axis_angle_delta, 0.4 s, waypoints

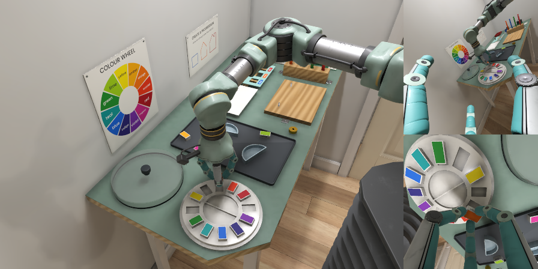R 462 -281 862, -7 5 -100, -1 -100 -5, 20, tips 0 -18 145, 16 8 146, -17 9 146. L 425 107 1051, 23 -97 -7, -97 -22 -4, 142, tips 0 82 147, 71 -41 147, -71 -41 147. Base. Camera 476 229 1460, 4 -75 -66, -100 0 -6

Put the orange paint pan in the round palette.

right position: 0.0 0.1 -0.9; rotation: 0.03 -0.09 1.00 0.9; gripper: 0.6; thumb: 0.0 0.5 -0.2; index: -1.0 -0.4 -0.4; middle: 1.0 -0.5 -0.5
left position: 0.0 0.0 0.0; rotation: 0.71 0.70 -0.03 0.1
base: 0.0 0.0 0.0
